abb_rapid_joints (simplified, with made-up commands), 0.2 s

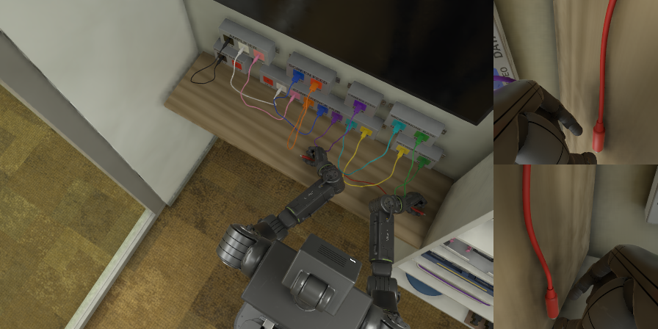R joints 21 -1 -27 65 -52 -70 20, 569 -203 886, 1 -78 -63, 100 1 0, 12, tips 13 22 104, 13 56 105, 5 37 63, -8 34 56, -18 33 50. L joints 17 -1 -19 69 -56 -74 20, 541 247 886, -12 78 -62, -99 -15 0, 11, tips 12 -23 104, 12 -56 105, 5 -37 62, -8 -34 55, -18 -33 50. Torso joints 879. Base. Camera -33 19 2504, 25 24 -94, 53 -84 -7
T_ROB_R: MoveAbsJ [21.4,-1.2,-26.7,64.9,-51.5,-70.2,20.3], v10, fine, tool0;
T_ROB_R: g_MoveTo 11.9;
T_ROB_R: Set_thumb [12.6,22.0,104.0];
T_ROB_R: Set_index [12.7,56.2,105.1];
T_ROB_R: Set_middle [5.4,36.9,62.6];
T_ROB_R: Set_ring [-8.5,33.8,55.9];
T_ROB_R: Set_little [-18.1,33.1,50.1];
T_ROB_L: MoveAbsJ [17.4,-1.2,-19.4,69.2,-55.6,-73.5,20.4], v10, fine, tool0;
T_ROB_L: g_MoveTo 11.1;
T_ROB_L: Set_thumb [12.3,-22.8,104.4];
T_ROB_L: Set_index [12.4,-56.3,105.2];
T_ROB_L: Set_middle [5.4,-36.8,62.4];
T_ROB_L: Set_ring [-8.2,-33.8,55.3];
T_ROB_L: Set_little [-18.1,-32.9,50.2];
Set_torso [879.2];
Set_base [0.0,0.0,0.0];

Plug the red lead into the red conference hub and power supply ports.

T_ROB_R: MoveAbsJ [22.4,-0.3,-29.3,61.5,-50.4,-69.3,23.7], v80, fine, tool0;
T_ROB_R: g_MoveTo 12.2;
T_ROB_R: Set_thumb [12.7,21.8,104.0];
T_ROB_R: Set_index [13.1,56.2,104.8];
T_ROB_R: Set_middle [5.4,36.8,62.8];
T_ROB_R: Set_ring [-8.5,33.1,55.3];
T_ROB_R: Set_little [-17.9,33.2,50.1];
T_ROB_L: MoveAbsJ [19.3,-1.6,-20.3,63.6,-56.1,-74.1,25.1], v150, fine, tool0;
T_ROB_L: g_MoveTo 11.3;
T_ROB_L: Set_thumb [12.2,-22.5,104.4];
T_ROB_L: Set_index [12.3,-56.5,105.2];
T_ROB_L: Set_middle [5.4,-36.8,62.6];
T_ROB_L: Set_ring [-8.3,-33.8,55.4];
T_ROB_L: Set_little [-18.0,-32.9,50.3];
